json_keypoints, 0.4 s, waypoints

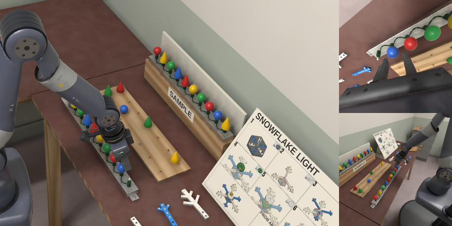R 456 6 875, 31 0 -95, 0 100 -1, 36. Camera 72 -1093 2113, 31 68 -66, 94 -32 11
{"arm": {"points": [418.1, 6.7, 989.2, 455.8, -22.0, 875.5, 455.8, 34.4, 875.2]}}

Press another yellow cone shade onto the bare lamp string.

{"arm": {"points": [575.9, 25.9, 994.6, 614.9, -0.7, 880.7, 612.7, 55.6, 880.7]}}
